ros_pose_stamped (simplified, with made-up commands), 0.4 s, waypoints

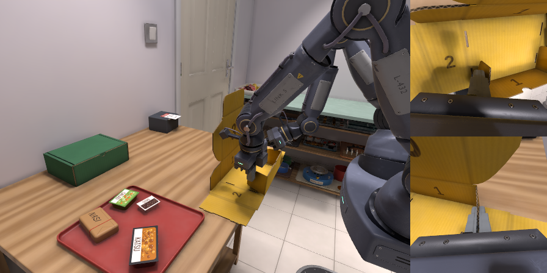R 502 -105 828, 78 29 -56, 33 -94 -2, 2. L 442 114 833, 0 -31 -95, -20 -93 31, 0. Base. Camera 282 750 1226, 42 -82 -38, -88 -48 4
right_pose: {position: {x: 0.5022, y: -0.1053, z: 0.8280}, orientation: {x: -0.870, y: -0.144, z: -0.463, w: 0.089}}
right_gripper: {position: 0.0023}
left_pose: {position: {x: 0.4416, y: 0.1145, z: 0.8326}, orientation: {x: 0.982, y: -0.098, z: 0.015, w: 0.158}}
left_gripper: {position: 0.0000}
base: {forward: 0.0000, left: 0.0000, turn_left: 0.000}

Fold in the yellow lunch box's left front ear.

right_pose: {position: {x: 0.5014, y: -0.1053, z: 0.8216}, orientation: {x: -0.872, y: -0.149, z: -0.458, w: 0.087}}
right_gripper: {position: 0.0000}
left_pose: {position: {x: 0.4099, y: 0.0739, z: 0.8322}, orientation: {x: 0.985, y: -0.002, z: 0.001, w: 0.174}}
base: {forward: 0.0001, left: 0.0006, turn_left: -0.001}
